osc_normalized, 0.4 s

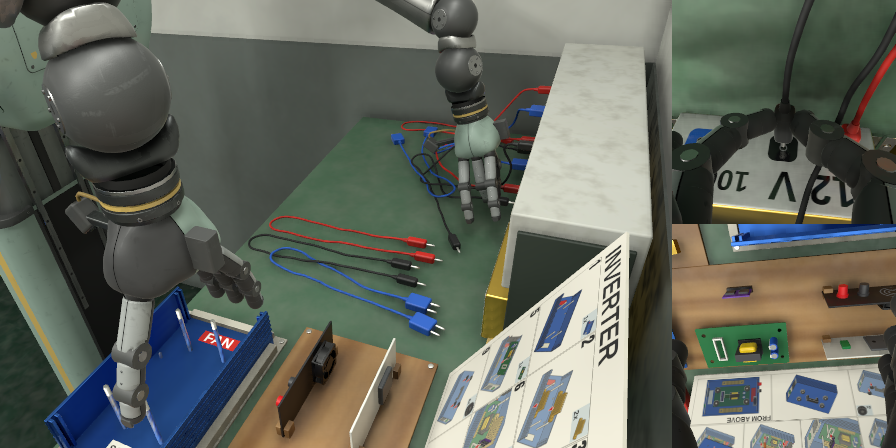R 474 -281 215, 0 0 -100, 0 100 0, 126, tips 0 -75 145, 23 74 147, 0 74 147, -23 74 147. L 639 331 41, 34 -8 -94, 5 100 -7, 7, tips 0 13 143, 23 -78 144, 0 -12 145, -23 -78 145. Base. Camera 759 -522 567, -38 73 -57, 91 42 -7

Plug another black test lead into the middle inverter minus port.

[0.000, 0.000, 0.000, 0.000, 0.000, 0.000, -1.00, 0.000, 0.000, 0.000, 0.000, 0.000, 0.000, 0.000, 0.000, 0.000, 0.000, 0.000, 0.000, 0.028, -0.001, 0.000, 0.000, 0.000, 0.000, 1.00, 0.000, 0.000, 0.000, 0.000, 0.000, 0.000, 0.000, 0.000, 0.000, 0.000, 0.000, 0.000, 0.000, 0.000, 0.000]
